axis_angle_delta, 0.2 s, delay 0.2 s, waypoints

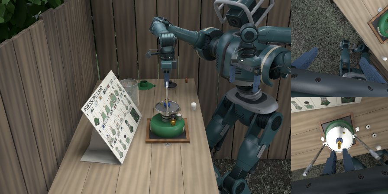R 466 -41 263, 1 0 -100, -61 -79 0, 18. L 314 273 332, 0 0 -100, 0 -100 0, 110. Base. Camera 1252 1064 881, -46 -76 -45, -84 53 -4

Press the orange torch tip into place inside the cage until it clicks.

right position: 0.0 0.0 0.0; rotation: 1.00 -0.04 -0.02 0.4
left position: 0.0 0.0 0.0
base: 0.0 3.6 -4.4
